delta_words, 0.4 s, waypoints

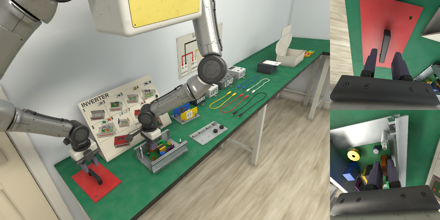R -122 646 760, 0 100 0, -64 0 77, 15. L -375 614 629, 1 100 -1, 68 0 73, 34. Base. Camera 694, -5 52 86, 100 10 0

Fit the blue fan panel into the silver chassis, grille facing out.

R right 9 up 44 away 21 tipaway 0 L right 0 B500500500
